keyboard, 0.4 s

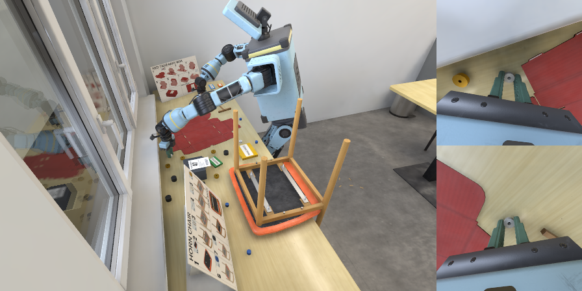R -180 932 1692, 0 100 0, 31 0 95, 21. L -355 931 1105, 0 100 -1, 29 1 96, 21. Base. Camera 945, -4 62 78, 100 6 0

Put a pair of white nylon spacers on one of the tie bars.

R> r9 x21 L> r12 x20
